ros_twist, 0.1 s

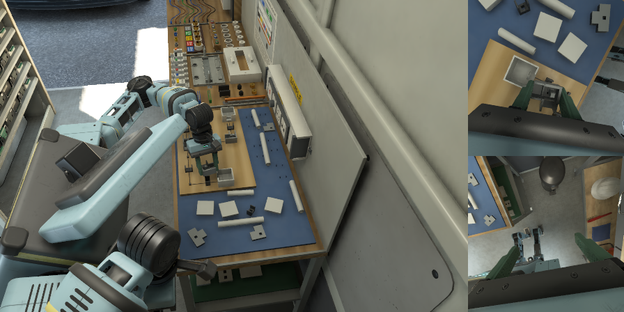R 331 -278 339, 0 0 -100, 0 -100 0, 110. L 443 266 90, 7 -27 -96, -97 -24 -1, 47. Base. Camera 417 -559 1009, 10 69 -72, 99 -13 1

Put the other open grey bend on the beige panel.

right_twist: {linear: {x: 0.000, y: 0.000, z: 0.000}, angular: {x: 0.00, y: 0.00, z: 0.00}}
right_gripper: {position: 0.110}
left_twist: {linear: {x: -0.159, y: -0.015, z: -0.071}, angular: {x: -0.08, y: -0.02, z: -0.61}}
left_gripper: {position: 0.037}
cmd_vel: {linear: {x: 0.000, y: 0.000}, angular: {z: 0.00}}
